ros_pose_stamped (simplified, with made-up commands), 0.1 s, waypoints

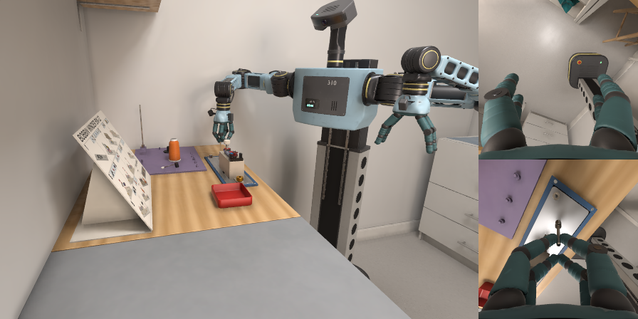R 320 -358 107, 0 0 -100, -100 -8 0, 0, tips 18 -8 131, 19 9 131, -19 5 130, -19 -6 130. L 286 359 220, 0 0 -100, 0 -100 0, 112, tips 19 66 131, 19 -66 131, -19 -66 131, -19 66 131. Base. Camera 1187 594 406, -68 -67 -29, -70 71 2
right_pose: {position: {x: 0.3199, y: -0.3580, z: 0.1071}, orientation: {x: 0.735, y: -0.678, z: -0.001, w: 0.001}}
right_gripper: {position: 0.0004}
right_thumb: {thumb_x: 0.0182, thumb_y: -0.0077, thumb_z: 0.1308}
right_index: {index_x: 0.0186, index_y: 0.0089, index_z: 0.1308}
right_middle: {middle_x: -0.0186, middle_y: 0.0047, middle_z: 0.1303}
right_ring: {ring_x: -0.0186, ring_y: -0.0063, ring_z: 0.1301}
left_pose: {position: {x: 0.2856, y: 0.3594, z: 0.2195}, orientation: {x: -1.000, y: 0.000, z: 0.001, w: 0.000}}
left_gripper: {position: 0.1117}
left_thumb: {thumb_x: 0.0186, thumb_y: 0.0661, thumb_z: 0.1310}
left_index: {index_x: 0.0186, index_y: -0.0661, index_z: 0.1310}
left_middle: {middle_x: -0.0186, middle_y: -0.0661, middle_z: 0.1310}
left_ring: {ring_x: -0.0186, ring_y: 0.0661, ring_z: 0.1310}
base: {forward: 0.0000, left: 0.0000, turn_left: 0.000}

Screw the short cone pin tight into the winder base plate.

right_pose: {position: {x: 0.3337, y: -0.3632, z: 0.1075}, orientation: {x: 0.362, y: -0.932, z: -0.001, w: 0.000}}
right_gripper: {position: 0.0000}
right_thumb: {thumb_x: 0.0185, thumb_y: 0.0025, thumb_z: 0.1265}
right_index: {index_x: 0.0186, index_y: -0.0061, index_z: 0.1237}
right_middle: {middle_x: -0.0186, middle_y: -0.0095, middle_z: 0.1228}
right_ring: {ring_x: -0.0186, ring_y: 0.0074, ring_z: 0.1235}
left_pose: {position: {x: 0.2848, y: 0.3592, z: 0.2198}, orientation: {x: -1.000, y: 0.000, z: 0.001, w: 0.000}}
base: {forward: -0.0002, left: 0.0001, turn_left: 0.000}
